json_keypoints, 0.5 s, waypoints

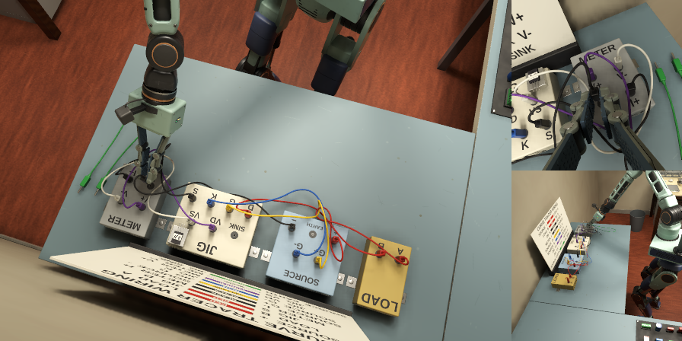R 657 -11 915, 63 12 -76, 19 -98 0, 11. Base. Camera 729 342 1772, -23 -18 -95, -58 81 -1
{"arm": {"points": [581.1, -25.4, 1007.1, 654.3, 4.1, 915.4, 660.0, -26.1, 915.4]}, "base": [0.0, 0.0, 0.000]}

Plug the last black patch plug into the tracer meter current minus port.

{"arm": {"points": [582.9, -28.0, 983.5, 656.2, -2.4, 891.4, 660.1, -22.0, 891.2]}}
